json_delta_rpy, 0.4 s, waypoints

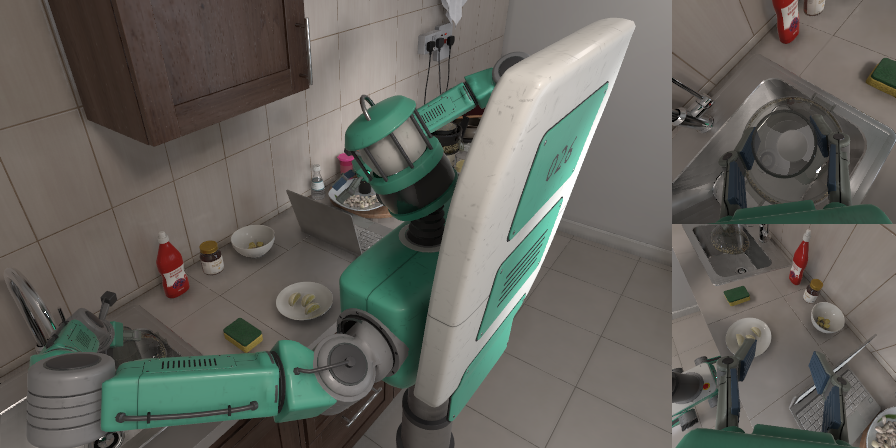R 474 -245 1209, 48 56 -68, 76 -64 0, 65. L 614 395 1053, 50 -44 -75, -66 -75 1, 62. Base. Camera -323 657 1875, 56 -63 -54, -76 -65 -4

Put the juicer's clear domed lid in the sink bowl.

{"right": {"position": {"x": -0.4, "y": 0.4, "z": 0.3}}, "left": {"position": {"x": 26.5, "y": 32.2, "z": -158.3}, "rotation": {"roll": 0.0, "pitch": -0.3, "yaw": 0.2}, "grip": 0.45}, "base": {"forward": 0.0, "left": -0.1, "turn_left": 0.0}}
